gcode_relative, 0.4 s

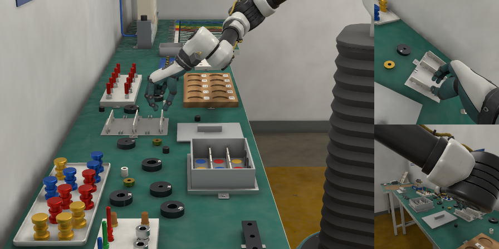R 364 -607 65, 4 -8 -100, 39 -92 9, 12, tips 15 34 124, 23 60 125, 6 60 125, -10 40 66, -21 39 60. Base. Camera 1681 34 551, -86 -37 -35, -39 92 0

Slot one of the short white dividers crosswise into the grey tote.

G91 G1 X-0.8 Y1.4 Z-26.8 A0.0 B0.0 C0.0 S11.5
